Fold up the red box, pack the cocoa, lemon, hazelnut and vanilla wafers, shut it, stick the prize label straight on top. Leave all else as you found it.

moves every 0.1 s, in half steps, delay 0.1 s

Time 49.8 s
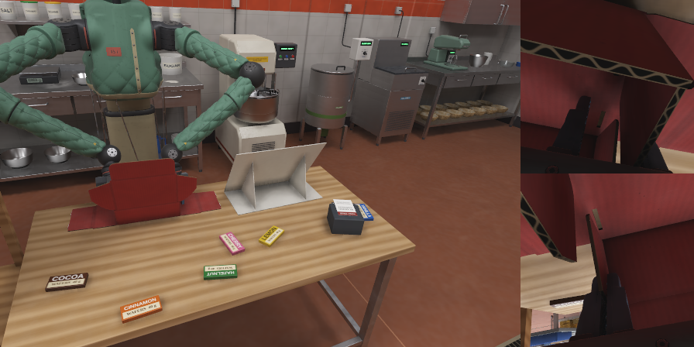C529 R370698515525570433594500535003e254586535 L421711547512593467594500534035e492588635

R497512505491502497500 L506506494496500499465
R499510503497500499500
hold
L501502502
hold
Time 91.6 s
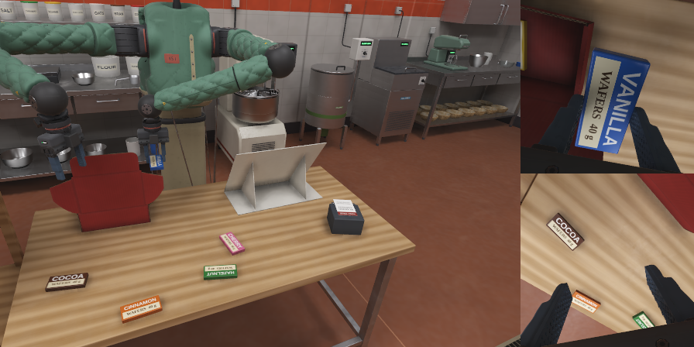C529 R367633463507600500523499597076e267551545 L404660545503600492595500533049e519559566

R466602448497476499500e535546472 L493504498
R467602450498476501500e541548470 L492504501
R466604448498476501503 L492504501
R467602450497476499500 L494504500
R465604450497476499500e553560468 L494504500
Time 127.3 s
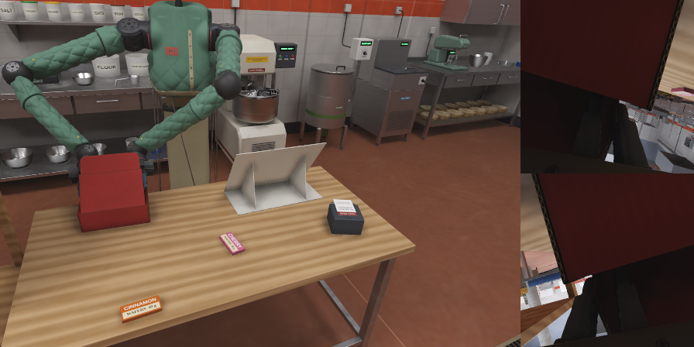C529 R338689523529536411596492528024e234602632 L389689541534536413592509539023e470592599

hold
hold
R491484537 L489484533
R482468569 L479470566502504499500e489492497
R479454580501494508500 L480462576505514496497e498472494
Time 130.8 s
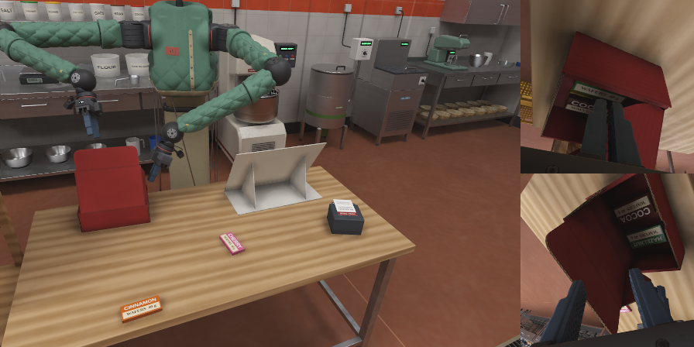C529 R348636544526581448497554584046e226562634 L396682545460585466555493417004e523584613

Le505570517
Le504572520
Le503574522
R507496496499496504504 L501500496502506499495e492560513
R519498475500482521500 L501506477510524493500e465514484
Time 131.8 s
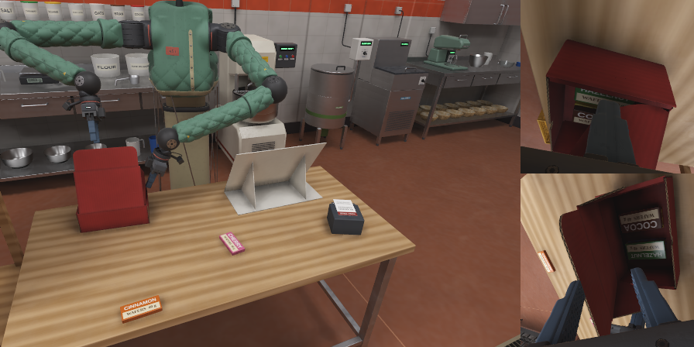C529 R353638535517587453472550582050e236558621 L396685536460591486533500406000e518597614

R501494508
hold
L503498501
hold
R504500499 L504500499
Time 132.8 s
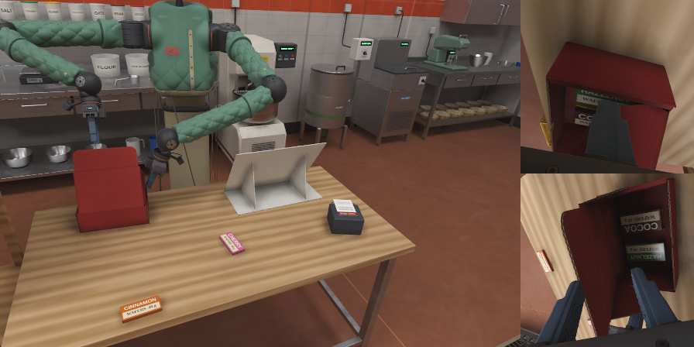C529 R353638535517587453471550582050e236559620 L396685537460591486533500406000e518597614

R511502475509502503500 L501518496500502500500
R518506450519504507500 L501538489500504500500
R520514445519504507500e562492438 L501540489500504500500
R515522455514504504500e555496449 L501526496
R508524472508502504500e539508464 L501516504e479514494
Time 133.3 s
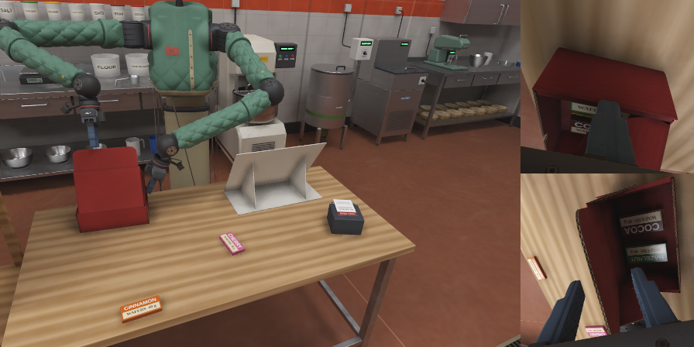C529 R356641525512592463472539588050e246556610 L395692535460591487531500405000e515603614

R505522488e527514474 L501510504
R503516497e521514481 L499508504
R504510499498500501460
R504504499500500500460
R502500499500500500460
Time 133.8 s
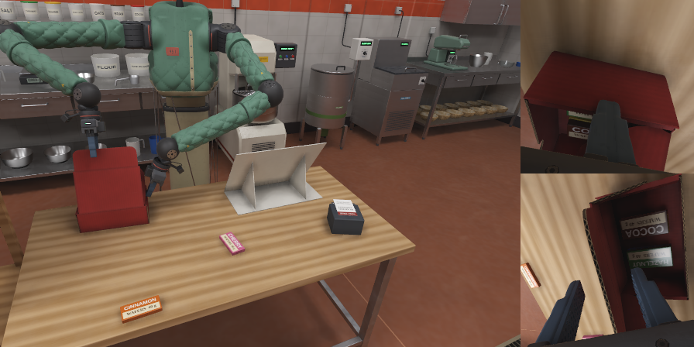C529 R357646522511593465471537588044e249558608 L395693535459590486531499405000e515603614

R501498502500500500467
hold
hold
hold
hold
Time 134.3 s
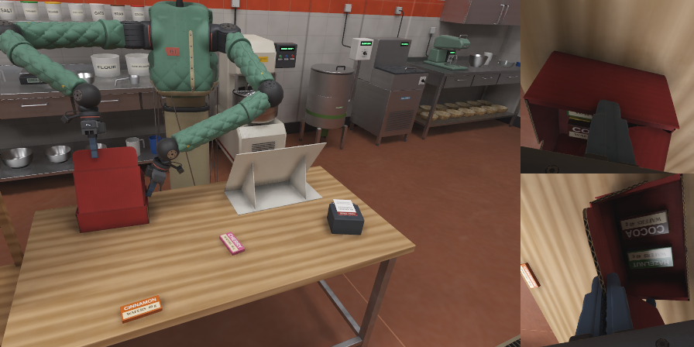C529 R357647522511593465471537588003e249558608 L395693535459590487531500405000e515603614

R501496504497500499500
R501498508486500496500
R498502513475500493500
R497504516470500491500
R496504514472500490500
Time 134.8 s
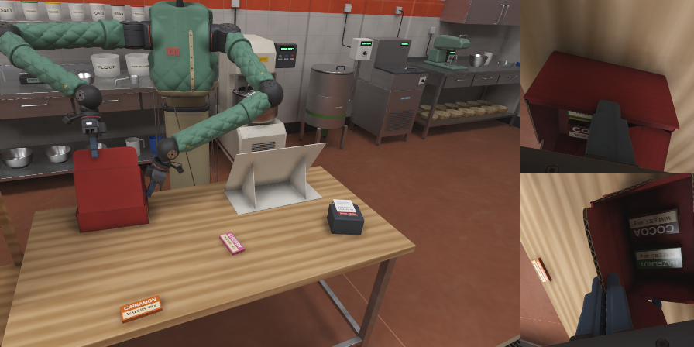C529 R356648523516586451473551582002e244562612 L395693535459590487531500405000e515603614

R499504511474500491500
R499504511474500491500
R499506511474500491500
R499506511472500492500e488534514
R501504510474500491500e493532511 L504508505
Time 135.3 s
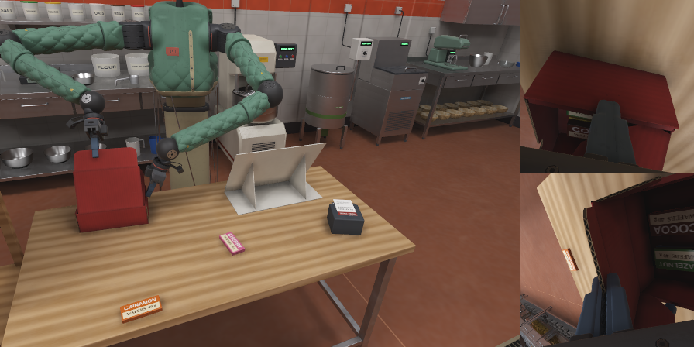C529 R355649526521571433478571567003e237570619 L395693535459590486531500405000e514603614

R501506508474500491500e493534511
R501506508476500491500
R501506510477500493500
R501506508477500493500
R501508508477500493500
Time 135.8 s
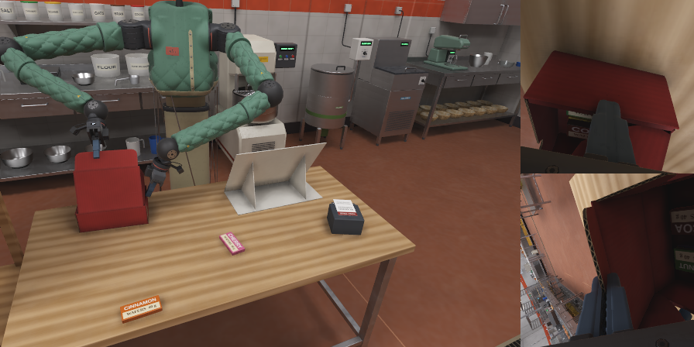C529 R355652528526552419484585550003e234578624 L395693535459590486531500405000e515603614

R501508508477500493500
R501508508475500493500
R502508506475500493500
R502510506475500493500
R500510506474500491500
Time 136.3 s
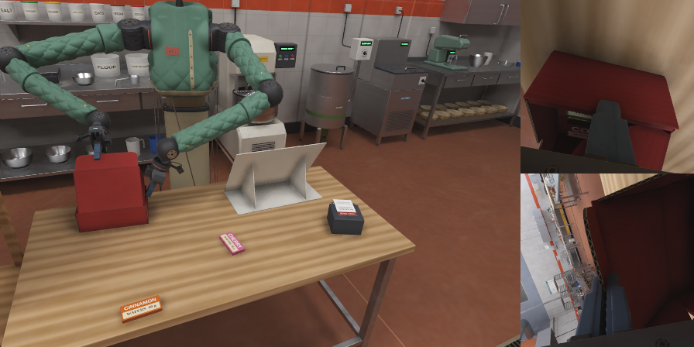C529 R354654529529530409491595529003e232589629 L395693535459590486531500405000e515603614

R500512506474500491500
R500512506472500492500e512540498
R500512506472500492500e517540495
R502514506470500491500e520544491
R502514506470500491500
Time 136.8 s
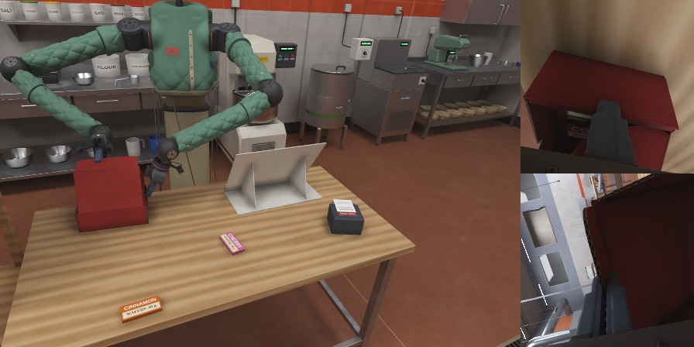C529 R354657530531502405499600502003e234599630 L395693535459590486531500405000e514603614

R501514504468500491500
R501514504468500491500
R501516504467500489500
R501516504467500489500
R503516501467500489500e543546478
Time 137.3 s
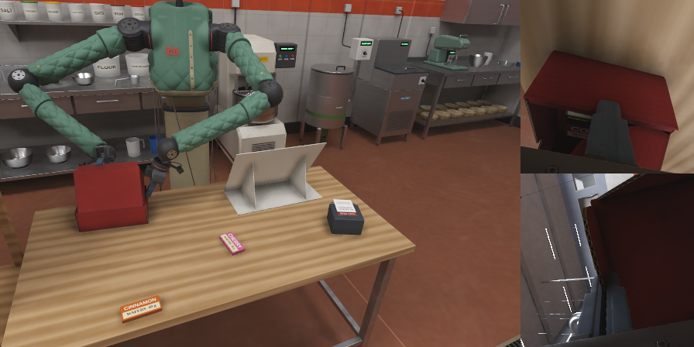C529 R354661530530473408508596474003e239609629 L395693535459590486531500405000e515603614

R502514499470500491500e546542475
R504510499477500493500
R502508499484500495500
R503504501492500496500
R501502504500502500523
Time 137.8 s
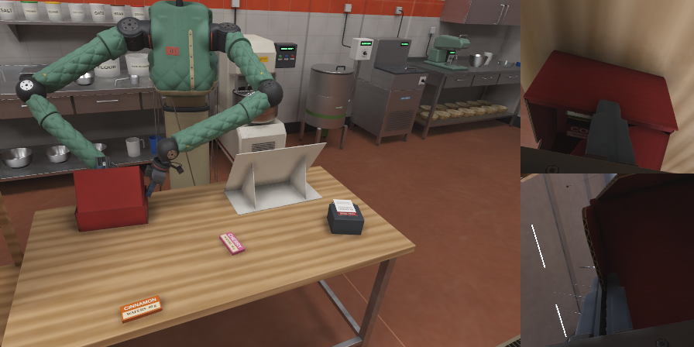C529 R354664530527450418515586452002e248619625 L395694535459590487531500405000e514603614

R500496506514502504500
R500490506528500508540
R500480500537500511522
R503476495540500512500
R503482497528500510500
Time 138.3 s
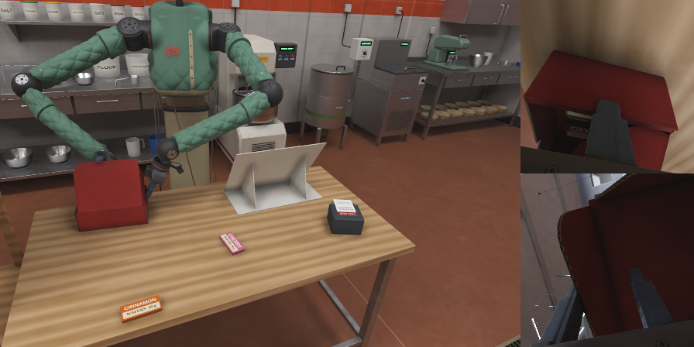C529 R354661530530474408508596475046e240611629 L395694535459590486531500405000e514603614

Re499486492
hold
hold
R497484516523500507503
R491470532547500514510
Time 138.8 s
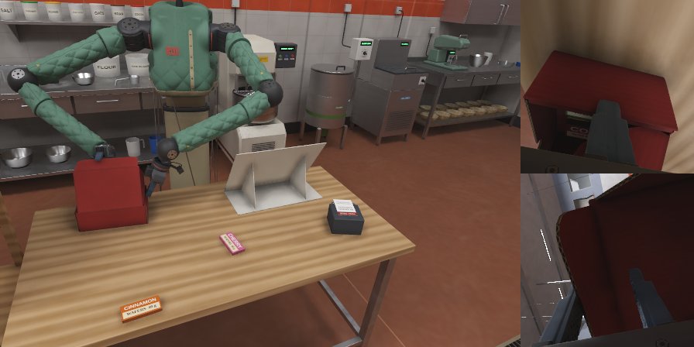C529 R354660530530481407506598482046e239608628 L395694535459590487531500405000e514603614

R487460550552500517500e452424528
R488460561552500517500e459422524
R495466544552500517500e475428508
R507472521549500516503e494442489
R513474506547500516500e505444475
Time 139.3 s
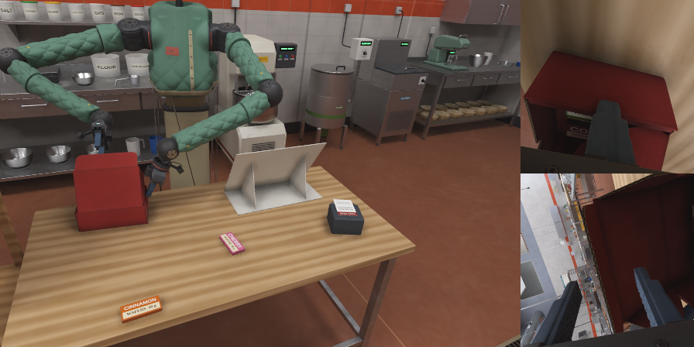C529 R352651541528535411489594533059e227587635 L395694535459590486531500405000e515603614

R513476502549500516500e512444467
R513478502551500515500e524442457
R516482497551500515500
R520486491552500517503
R526494483556500518500 L503506503
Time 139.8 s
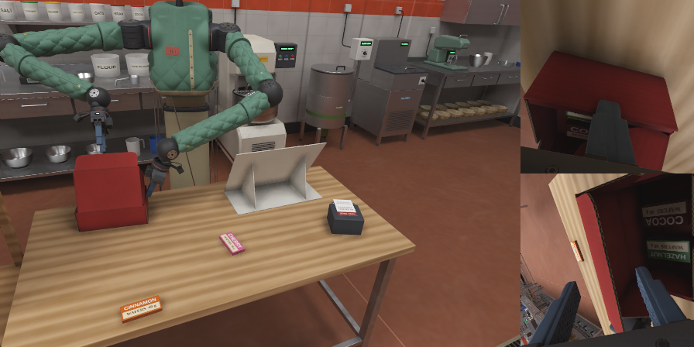C529 R355646540522571432478571567062e231574628 L395694535459590487531500405000e514603614

R530498476559502519500
R533502473559502519500
R535502470559500519500e598472408
R533502471559500519500e604480412 Le484508495
R535498470559500519503e614492415
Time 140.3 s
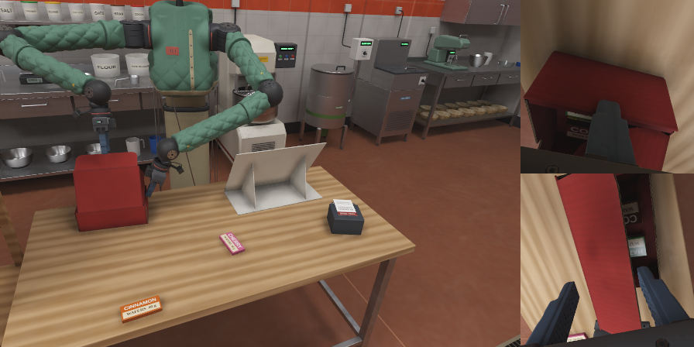C529 R363647532506598479470522593062e249564607 L395694535459590487531500405000e514603614

R532498475554500518500e614504424 Le486510496
R530494476549500516500e614510430
R522496483535502512500e589516450
R514494491523502507500e563514467
R506498498e541512478
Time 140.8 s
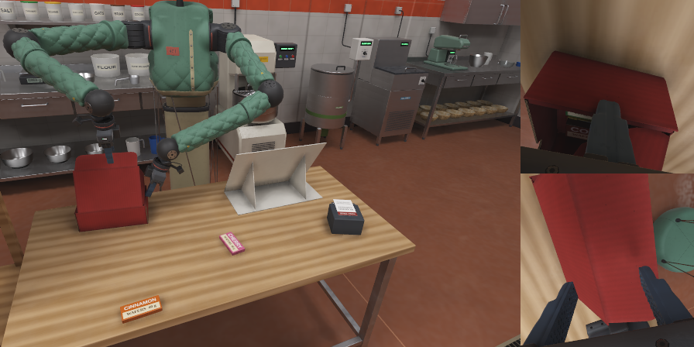C529 R370646525493597522470477593065e275562590 L395694535459590487530500405000e514602614

R503496501503500501500
hold
hold
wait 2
R501496504
R500496506
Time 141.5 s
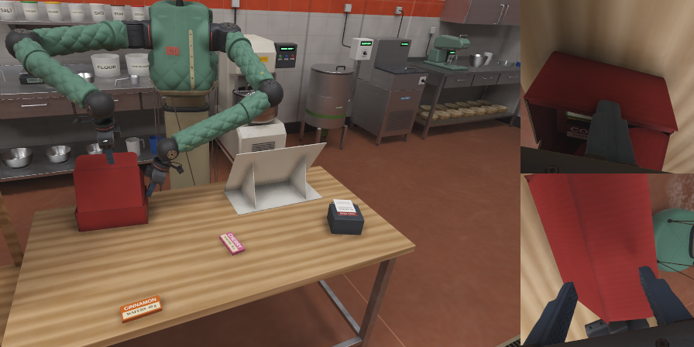C529 R370646525492597525471474592065e278562588 L395694535459590487531500405000e514602614

hold
hold
hold
R500524506500502500500
R495548510
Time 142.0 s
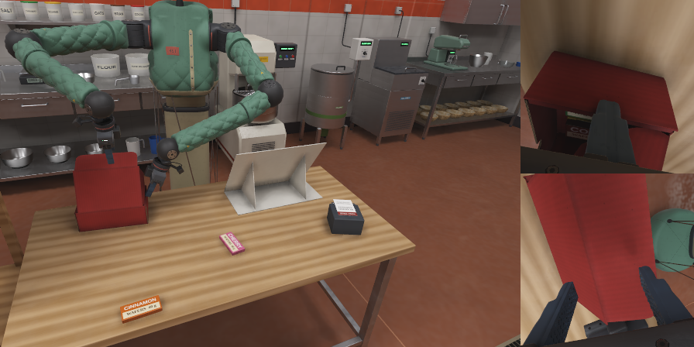C529 R370646525492597525471474592065e277562588 L395694535459590487531500405000e514602614

R492552515500502500500
R493544519498502501500e511524494
R497540522494502500500
R497538522486500496500
R496540520479500494500
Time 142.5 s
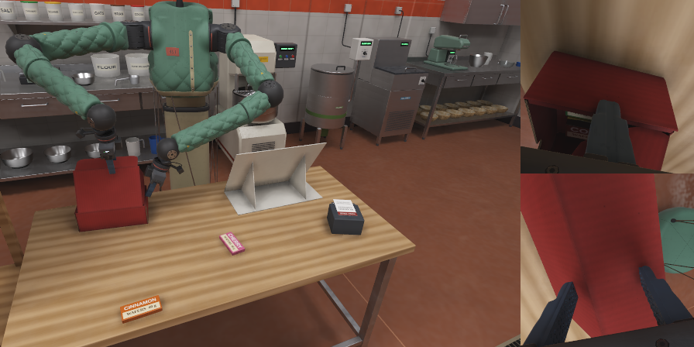C529 R368660529493597522472477593064e274568590 L395694535459590487531500405000e515602614

R495546518472500492500
R495556518470500493500
R496554514472500492500e478528516
R499544509472498492500e485520511
R500542506472498492500
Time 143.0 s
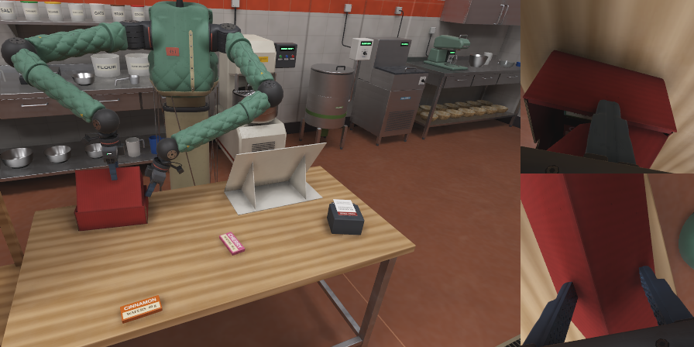C529 R367671533500600499472501596065e266572595 L395694535459590487531500405000e514602614

R499540509474500491500
R499534509474500491500
R499528509474500491500
R499526509472500492500
R497524511472500492500
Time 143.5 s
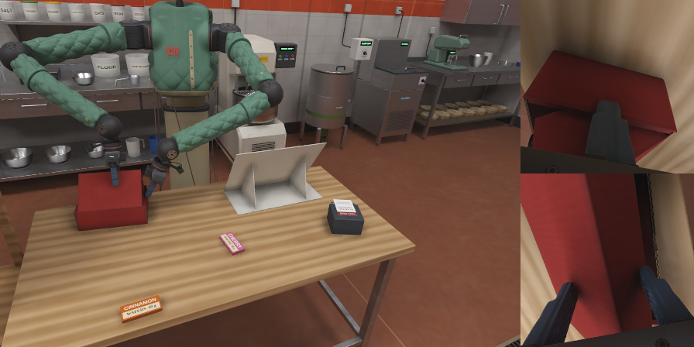C529 R367681535507597476472525593065e259577601 L395694535459590487531500405000e514602614

R497522516475500493503
R497518518493500498500
R495516518512500505504e519498486
R499510515524500509500
R499512515533500511500
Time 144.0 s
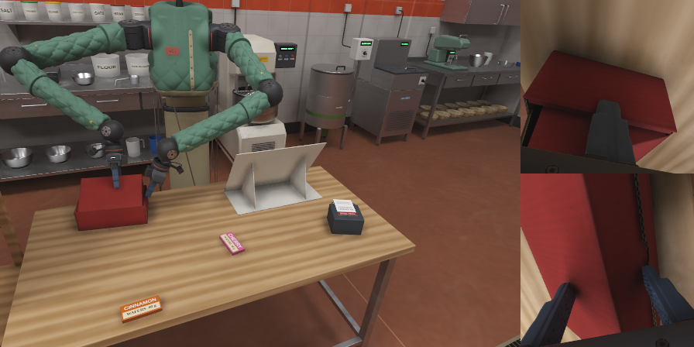C529 R366687538510594467473534590071e257580603 L395694535459590487531500405000e514602614

R498512513537500511500
R499510509537500511500
R498516507530500509500
R500520506523500507500
R499520504
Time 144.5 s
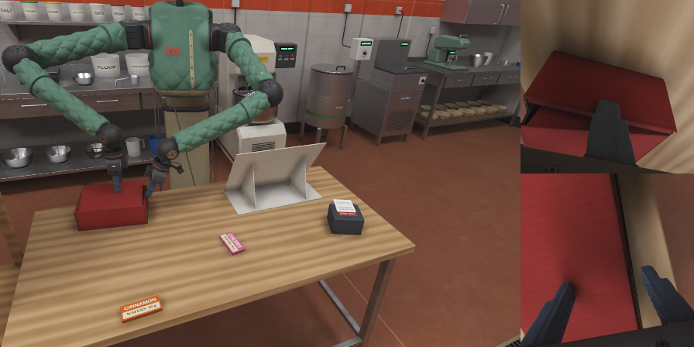C529 R365691541501600496471504596070e264580597 L395694535459590487531500405000e514602614

R501514502505500503500
R501508502
hold
hold
R500462500e506484494 L501468504501504497500
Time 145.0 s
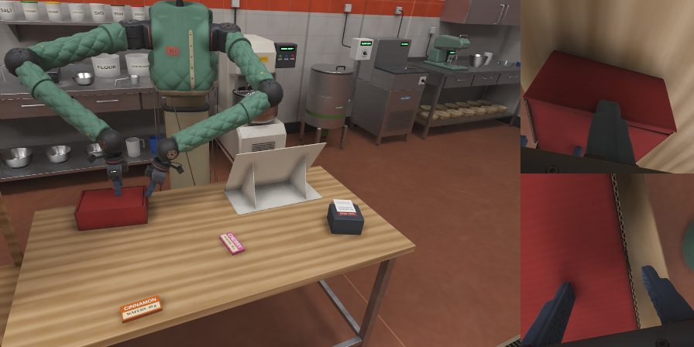C529 R365693541500600500471500596070e265581596 L395694535459590487531500405000e514602614

R496428493503500501478e499466496 L505430503499506498500
R477430461511500503500 L532408494496506499500
R454458429521502506460 L565410492492506501510
R443478407526502509464 L588414486489506499507
R441492401526502509470 L597424482489506499509e560468529
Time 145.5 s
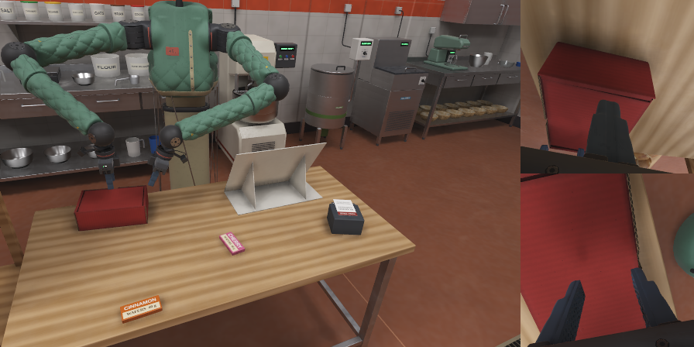C529 R358681530497599510472489595028e268576594 L404675533459590485526496404000e526591617

R443496407524502509500 L601426480489504499500e555468528
R450496424521500508493 L599424481487504500506e557466532
R465496448514500504500 L600426483487504500500
R478496471507500502500 L598426485487504500503
R488494487 L602422484487504500500
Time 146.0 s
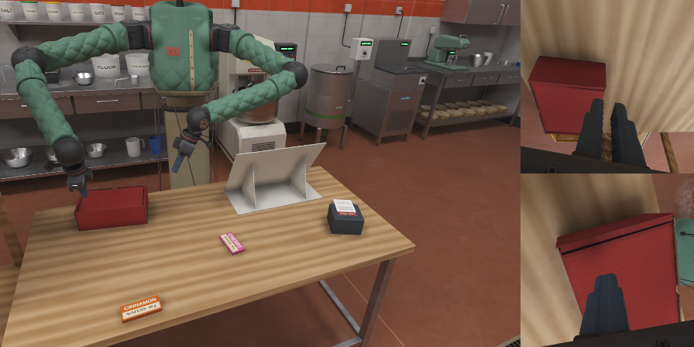C529 R346681510493595529474470592000e278578589 L428658527459588478522486404010e541582626

R497494499499500503500 L602422484487504500500e543476535
L605430485487504500500e541482537
R503498501 L607442487487504500505e537492536
L615454491489504499500e539498542
L621462497487504500503e540502546
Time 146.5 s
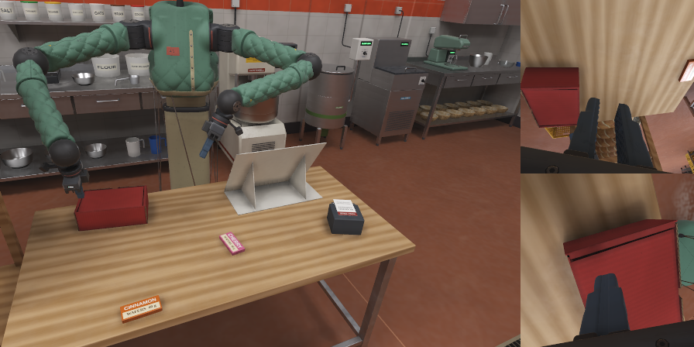C529 R344681508492595530474469592000e280579588 L459638522458585468518474405018e560574643

L621476505487502500500e542508554
L619488510487502498500e538514553
L624494513487504498500e536512554
L622498513489504497505
L620500514489502497500
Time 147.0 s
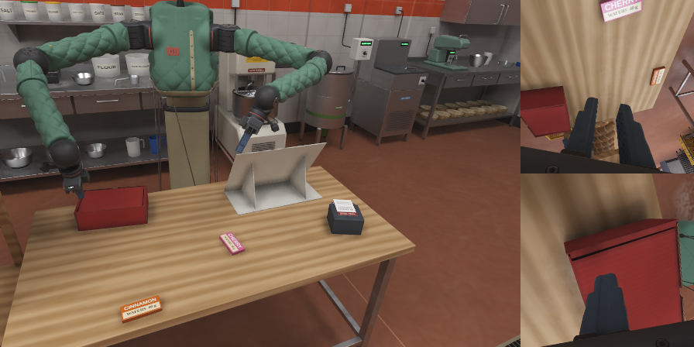C529 R344681508491595530474469592000e279579588 L493634524457581460515462409026e574575661

L620502514487502498503e522520543
L620500514487504500500e519516540
L620500514489504499500e516516537
L621502516489502497500e513520536
L615508518487502498505e511518528
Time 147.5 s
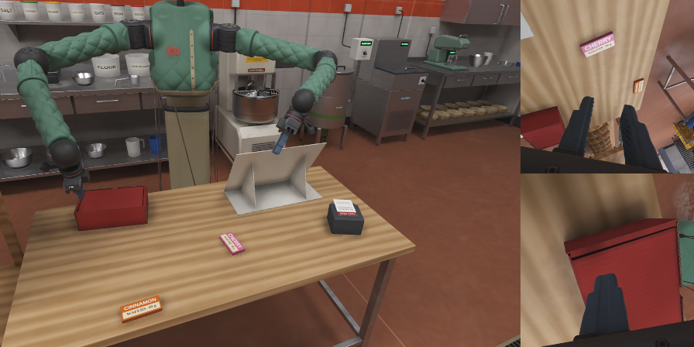C529 R345681508491595530474469592000e280579588 L523635526457577453512453412029e581577675

L614518520487504498500
L609530526487502498503
L607542531486502496500
L601554535486502496500e503532522
L591560536489502497500e500530519
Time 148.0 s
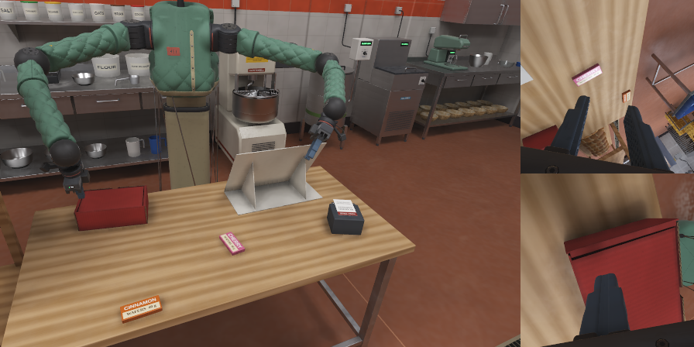C529 R345681508491595530474469592000e280579588 L557644533457571444508442419037e586583691

L587566537489502497505e497536511
L588570539488502495500
L586568538486502496503
L586570540487502498500
L586570540489502497500
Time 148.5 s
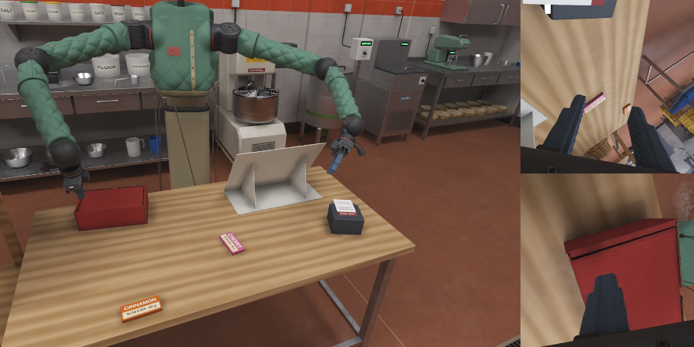C529 R345681508491595530474469592000e280579588 L579661542458566438505434425045e587590699

L586568540488502495500e486550488
L584566538488502495504
L574558535489502497500e476568483
L560550529491502497500e471578480
L545538523493500498500e472564478
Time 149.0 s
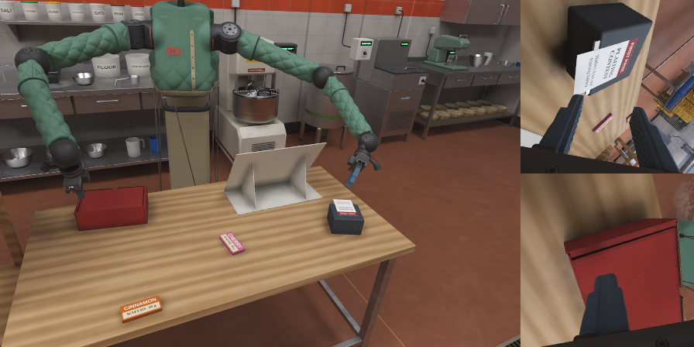C529 R345681508491595530474469592000e280579588 L603680552457560432502426433049e584603702

L523520514e478544476
L511504509e484528476
L501498504499500498500
hold
hold
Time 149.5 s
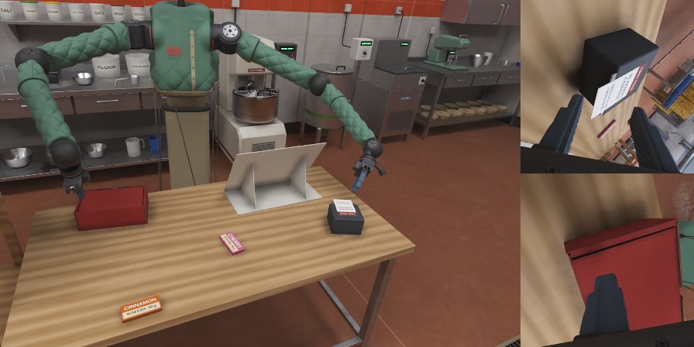C529 R345681508491595530474469592000e280579588 L610686555458558431500424436049e582611703

hold
hold
L494494502
R494498502 L492492502
L493492504
hold
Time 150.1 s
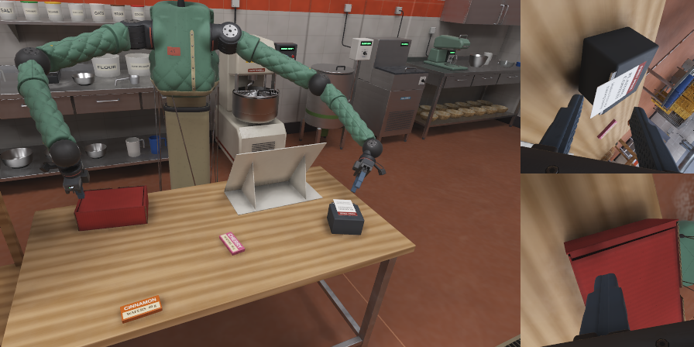C529 R344681508491595530474469592000e280579588 L609686555458558430500424436049e582611703

hold
hold
L471510495
L445526486
L436532478
L446526475
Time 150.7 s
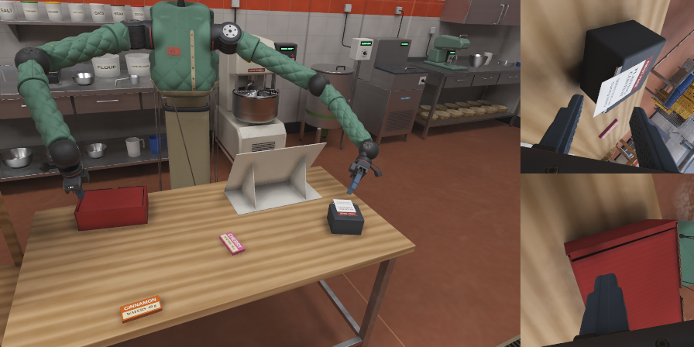C529 R344681508491595530474469592000e280579588 L602690553458558431500424435049e581614702

L466516473e478524450
L485506471e476518445
L496490474e480514445
L498486482
L498482488
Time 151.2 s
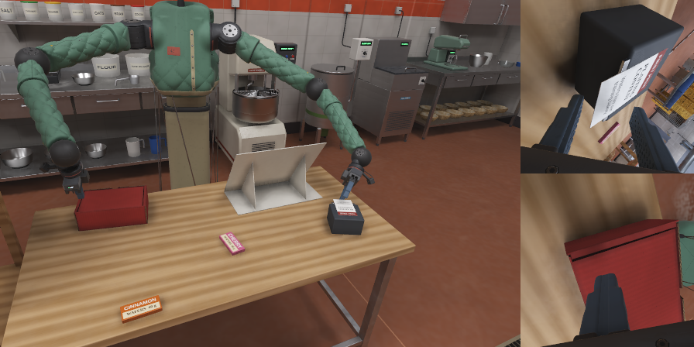C529 R344681508491595530474469592000e280579588 L596693546458558431500424435049e578616697

L496484495
hold
hold
L498496501500500500460
L498494501500500500460
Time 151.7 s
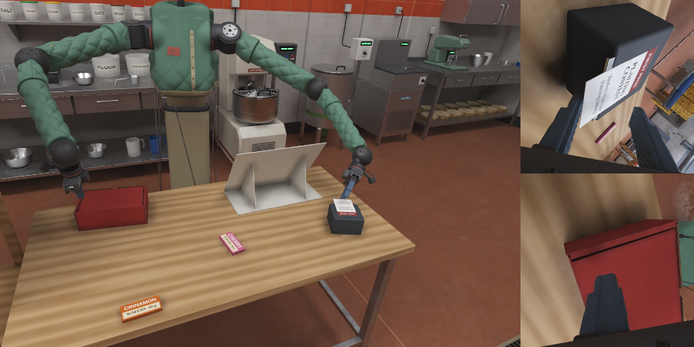C529 R344681508491595530474469592000e280579588 L596691544458558431500424435049e578615695

L499494503500500500460
L497496503498500501461
L497496503
hold
hold
